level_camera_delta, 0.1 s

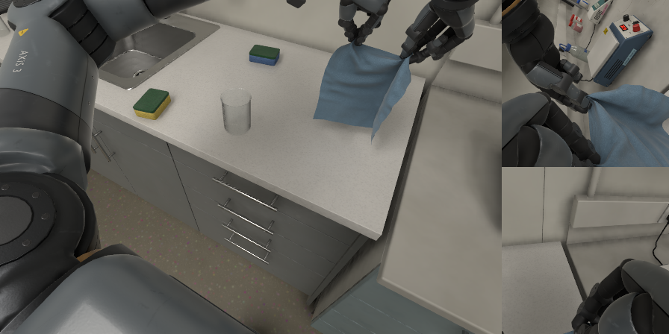R 299 257 478, -26 93 26, 94 17 31, 0, tips 18 46 120, 24 54 123, 6 53 123, -14 43 57. L 209 245 521, 21 90 37, -95 10 29, 0, tips 16 -41 124, 24 -52 126, 6 -45 123, -14 -43 56. Camera 489, 0 79 62, 100 0 0

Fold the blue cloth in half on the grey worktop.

R522501521508504496500t502516492i499490496m500490495r500500500 L523498523509504496501t505472487i499517493m500510494r500500500
